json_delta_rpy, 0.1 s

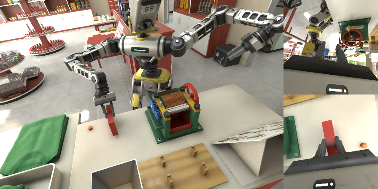R 482 -57 114, 39 31 -86, 62 -79 0, 30. L 79 501 308, 7 -71 -70, 99 10 0, 35. Base. Camera 878 348 661, -70 -34 -63, -36 93 -11

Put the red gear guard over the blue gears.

{"right": {"position": {"x": -1.7, "y": 8.2, "z": 8.4}, "rotation": {"roll": 0.3, "pitch": 0.2, "yaw": -0.2}, "grip": 0.00}}
